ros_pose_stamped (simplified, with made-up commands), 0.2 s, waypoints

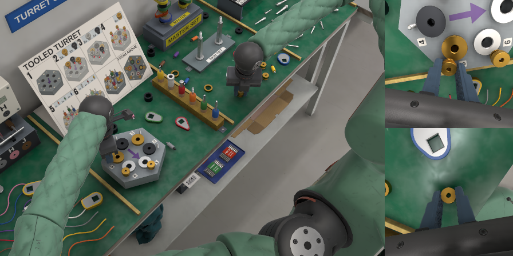R 585 -152 29, 12 -11 -99, -69 -72 0, 21. L 644 351 83, 0 0 -100, -95 30 0, 22. Base. Camera -23 643 1198, 42 -40 -82, -67 -74 2
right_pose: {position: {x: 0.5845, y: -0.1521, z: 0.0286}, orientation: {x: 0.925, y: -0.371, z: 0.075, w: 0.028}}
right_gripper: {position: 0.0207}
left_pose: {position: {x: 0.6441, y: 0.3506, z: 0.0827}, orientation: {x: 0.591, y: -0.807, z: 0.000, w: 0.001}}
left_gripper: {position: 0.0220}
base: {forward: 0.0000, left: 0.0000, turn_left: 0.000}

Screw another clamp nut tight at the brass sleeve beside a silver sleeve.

right_pose: {position: {x: 0.5841, y: -0.1517, z: 0.0283}, orientation: {x: 0.916, y: -0.367, z: 0.149, w: 0.059}}
right_gripper: {position: 0.0000}
left_pose: {position: {x: 0.6441, y: 0.3510, z: 0.0819}, orientation: {x: 0.382, y: -0.924, z: 0.000, w: 0.000}}
left_gripper: {position: 0.0000}
base: {forward: 0.0001, left: 0.0000, turn_left: 0.000}
